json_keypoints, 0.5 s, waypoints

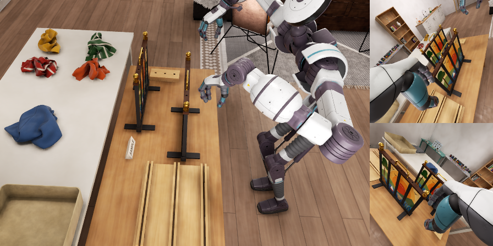R 498 -273 472, -1 0 -100, 98 19 -1, 44, tips 21 26 153, 34 90 155, 9 90 155. L 582 299 474, 1 0 -100, -68 73 0, 44, tips 21 -26 153, 34 -90 155, 9 -90 154. Base. Camera 884 1495 1453, -11 -73 -67, -99 11 4
{"right": {"points": [498.5, -272.4, 592.2, 466.6, -278.6, 472.4, 529.2, -266.6, 472.0], "thumb": [21.1, 25.7, 153.3], "index": [33.7, 89.9, 154.6], "middle": [9.5, 89.7, 154.9]}, "left": {"points": [580.4, 298.1, 593.6, 559.8, 321.8, 473.5, 603.4, 275.3, 473.7], "thumb": [21.4, -25.7, 153.2], "index": [33.6, -89.7, 155.1], "middle": [9.2, -90.1, 154.3]}, "base": [0.0, 0.0, 0.000]}

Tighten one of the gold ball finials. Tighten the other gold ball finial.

{"right": {"points": [498.6, -273.1, 592.6, 465.8, -279.9, 473.1, 528.3, -266.7, 472.2], "thumb": [21.3, 25.7, 153.3], "index": [33.6, 90.0, 154.6], "middle": [9.5, 88.9, 154.9]}, "left": {"points": [580.1, 300.7, 593.0, 558.5, 324.8, 473.1, 601.6, 277.6, 472.9], "thumb": [21.3, -25.8, 153.2], "index": [33.6, -89.9, 155.2], "middle": [9.2, -90.2, 154.3]}, "base": [0.1, -0.1, 0.000]}
